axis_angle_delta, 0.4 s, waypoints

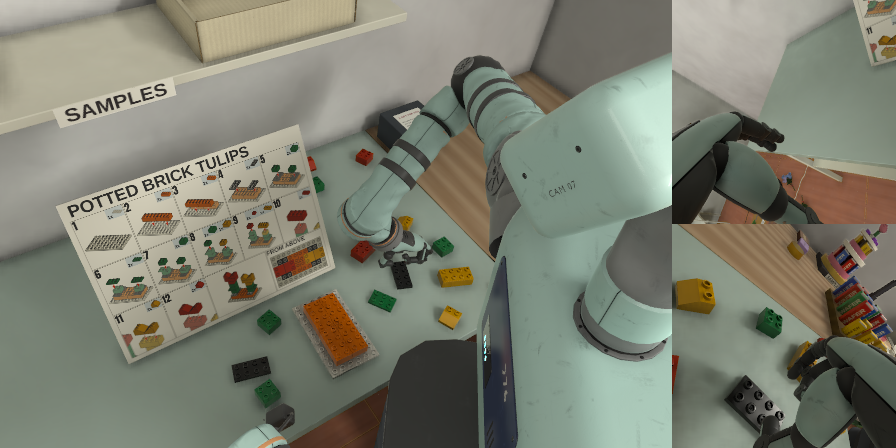R 159 -397 796, 0 0 -100, -94 -34 0, 28, tips 13 12 91, 13 67 91, 5 37 63. L 386 122 986, 0 0 -100, -100 0 0, 81, tips 13 10 103, 18 -89 104, 3 -90 105. Base. Camera 226 253 1630, 7 -66 -75, -99 -16 4

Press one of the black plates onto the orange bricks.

right position: 0.7 0.8 0.5; rotation: -0.14 -0.10 -0.99 2.5; gripper: 2.7; thumb: 0.0 0.0 0.0; index: 0.0 -0.1 0.0; middle: 0.0 0.1 0.0
left position: 0.0 0.0 0.0; rotation: -0.25 0.97 0.04 0.1
base: 0.0 0.0 0.0
